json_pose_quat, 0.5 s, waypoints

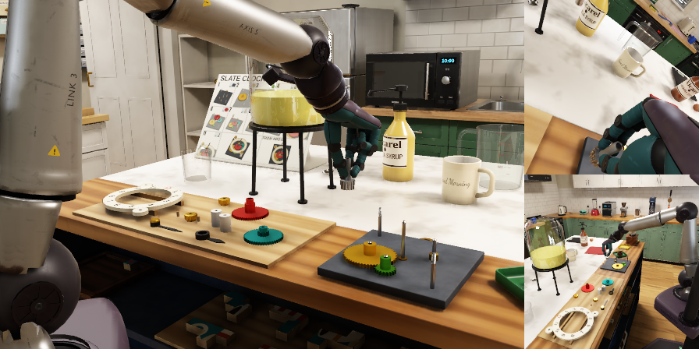R 541 245 144, 3 2 -100, 89 45 3, 3, tips 15 38 124, 24 55 126, 7 55 125, -10 42 58, -22 41 52. Base. Camera 187 -543 359, 24 94 -25, 97 -26 -3
{"arm": {"position": [0.541, 0.245, 0.144], "rotation": [0.007, 0.525, 0.851, 0.016], "gripper": 0.003, "thumb": [0.015, 0.038, 0.124], "index": [0.024, 0.055, 0.126], "middle": [0.007, 0.055, 0.125], "ring": [-0.010, 0.042, 0.058], "little": [-0.022, 0.041, 0.052]}, "base": [0.000, 0.000, 0.000]}

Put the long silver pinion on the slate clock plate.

{"arm": {"position": [0.588, 0.141, 0.132], "rotation": [0.010, 0.609, 0.793, 0.013], "gripper": 0.000, "thumb": [0.016, 0.041, 0.123], "index": [0.024, 0.053, 0.125], "middle": [0.007, 0.054, 0.124], "ring": [-0.010, 0.041, 0.060], "little": [-0.021, 0.041, 0.054]}}
